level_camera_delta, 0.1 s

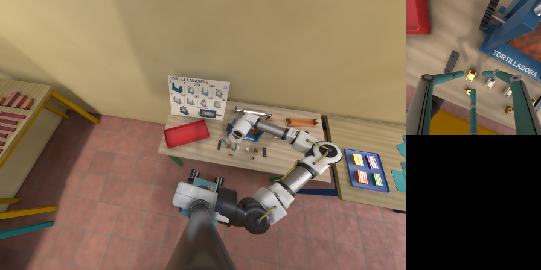R 202 959 295, -1 100 0, 97 1 -22, 51, tips 0 -33 200, 28 16 199, -28 16 200. Base. Camera 1019, 0 93 36, 100 0 0

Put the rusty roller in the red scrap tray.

R507438507500531500528t500485500i514508500m486509500 B500500500
